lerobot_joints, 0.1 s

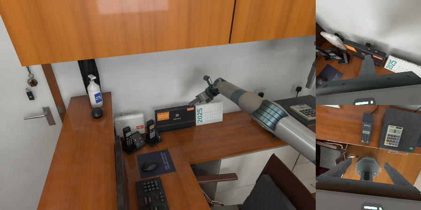R joints 145 0 -110 60 147 -103 57, 519 55 417, 0 0 -100, 0 -100 0, 128. L joints -44 138 26 65 97 -48 -132, 806 648 232, 58 41 -70, 55 -84 -4, 0. Torso joints 464. Camera -224 1070 907, 84 -17 -52, -22 -97 -4
{"right_j1.pos": 145.1, "right_j2.pos": -0.3, "right_j3.pos": -110.4, "right_j4.pos": 60.3, "right_j5.pos": 146.6, "right_j6.pos": -103.2, "right_j7.pos": 56.9, "right_grip.pos": 100, "left_j1.pos": -43.5, "left_j2.pos": 137.5, "left_j3.pos": 25.9, "left_j4.pos": 65.1, "left_j5.pos": 97.4, "left_j6.pos": -47.7, "left_j7.pos": -131.8, "left_grip.pos": 0, "t1.pos": 463.5}

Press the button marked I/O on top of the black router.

{"right_j1.pos": 145.1, "right_j2.pos": -0.3, "right_j3.pos": -110.4, "right_j4.pos": 60.3, "right_j5.pos": 146.6, "right_j6.pos": -103.2, "right_j7.pos": 57.0, "right_grip.pos": 100, "left_j1.pos": -55.0, "left_j2.pos": 140.5, "left_j3.pos": 36.3, "left_j4.pos": 47.1, "left_j5.pos": 109.0, "left_j6.pos": -49.7, "left_j7.pos": -150.9, "left_grip.pos": 0, "t1.pos": 463.5}
